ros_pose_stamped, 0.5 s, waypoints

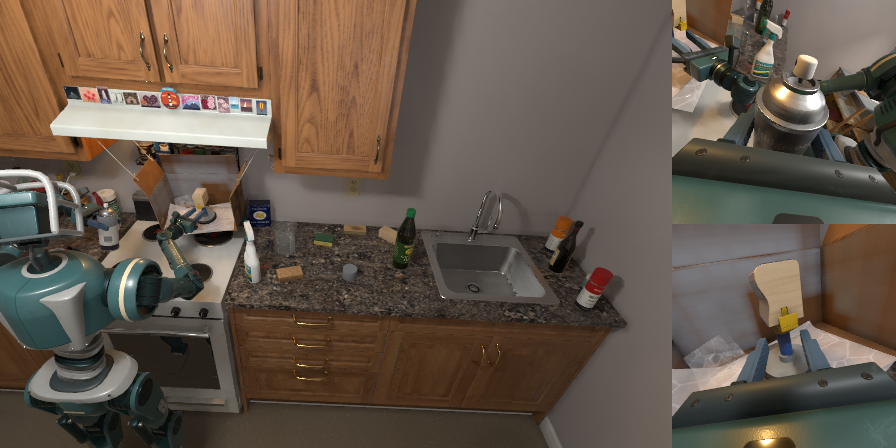R 711 -152 1122, 91 -39 11, -40 -92 5, 44. L 452 87 1214, -12 -93 -33, -97 5 22, 66. Base. Camera -702 -744 2058, 83 -3 -56, 1 -100 6
right_pose: {position: {x: 0.7109, y: -0.1520, z: 1.1216}, orientation: {x: 0.656, y: -0.118, z: 0.726, w: 0.167}}
right_gripper: {position: 0.0444}
left_pose: {position: {x: 0.4519, y: 0.0873, z: 1.2135}, orientation: {x: 0.607, y: -0.546, z: 0.326, w: 0.477}}
left_gripper: {position: 0.0664}
base: {forward: 0.0000, left: 0.0000, turn_left: 0.000}

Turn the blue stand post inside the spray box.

right_pose: {position: {x: 0.6797, y: -0.1577, z: 1.1250}, orientation: {x: 0.664, y: 0.021, z: 0.746, w: 0.047}}
left_pose: {position: {x: 0.4516, y: 0.0872, z: 1.2143}, orientation: {x: 0.607, y: -0.546, z: 0.326, w: 0.477}}
left_gripper: {position: 0.0565}
